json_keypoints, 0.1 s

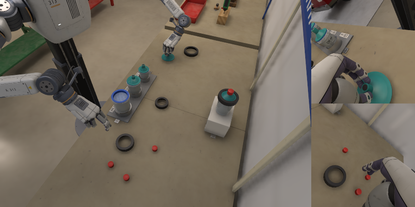R 580 -250 1093, 0 0 -100, 96 29 0, 96, tips 15 -10 124, 24 104 125, 6 105 126, -9 40 66, -21 39 59. L 406 450 940, 0 0 -100, 22 98 0, 13, tips 15 -32 125, 24 -60 125, 7 -58 126, -10 -40 66, -21 -39 60. Base. Camera 1038 -412 1731, -41 47 -78, 76 65 -1
{"right": {"points": [580.4, -250.1, 1212.7, 524.8, -267.3, 1092.7, 635.7, -233.2, 1092.6], "thumb": [15.3, -10.5, 123.6], "index": [23.6, 104.4, 124.8], "middle": [6.0, 104.7, 125.7], "ring": [-9.5, 40.2, 66.2], "little": [-21.4, 39.3, 59.2]}, "left": {"points": [405.4, 449.7, 1060.1, 409.1, 465.8, 940.2, 401.9, 433.9, 940.1], "thumb": [15.1, -31.7, 124.8], "index": [23.6, -60.4, 125.4], "middle": [6.6, -58.4, 125.9], "ring": [-9.9, -40.4, 66.1], "little": [-21.3, -39.2, 59.8]}, "base": [0.0, 0.0, 0.000]}

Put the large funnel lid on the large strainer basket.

{"right": {"points": [580.5, -249.9, 1212.6, 524.9, -267.1, 1092.7, 635.8, -233.0, 1092.5], "thumb": [15.3, -10.9, 123.8], "index": [23.3, 105.1, 124.8], "middle": [6.0, 104.9, 125.7], "ring": [-9.5, 40.1, 65.8], "little": [-21.2, 39.3, 59.1]}, "left": {"points": [405.5, 449.9, 1059.8, 407.7, 459.9, 939.8, 403.3, 440.4, 939.7], "thumb": [16.1, -45.0, 120.8], "index": [22.7, -54.3, 123.5], "middle": [6.1, -55.1, 123.3], "ring": [-9.9, -40.4, 64.1], "little": [-21.3, -39.2, 57.8]}, "base": [0.0, 0.1, 0.000]}
